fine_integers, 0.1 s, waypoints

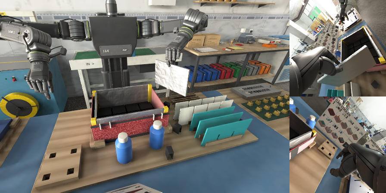R 494 -295 207, 0 0 -100, 100 -1 0, 21, tips 12 16 104, 13 63 105, 5 37 62, -8 34 55, -18 33 50. L 496 191 281, 7 -6 -100, -43 90 -8, 0, tips 12 -33 104, 13 -48 105, 6 -38 53, -8 -34 48, -18 -34 44. Base. Camera 1034 -86 482, -82 25 -52, 28 96 1
49401,-29525,20746,22278,22150,-47,2111,1235,1608,10403,1289,6307,10543,502,3651,6209,-801,3406,5547,-1755,3282,4977,49622,19134,28140,-6838,30112,-1129,0,1243,-3271,10425,1335,-4811,10511,563,-3806,5266,-807,-3420,4810,-1792,-3377,4371,0,0,0

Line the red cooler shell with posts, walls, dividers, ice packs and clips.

49394,-29554,20739,22285,21964,8,2063,1247,1609,10405,1284,6300,10461,473,3685,6141,-807,3424,5453,-1821,3286,4916,49343,17165,28154,-4698,30523,-1177,0,1394,-4549,9961,1540,-3664,10035,555,-3697,5409,-812,-3431,4787,-1750,-3329,4419,60,7,-10
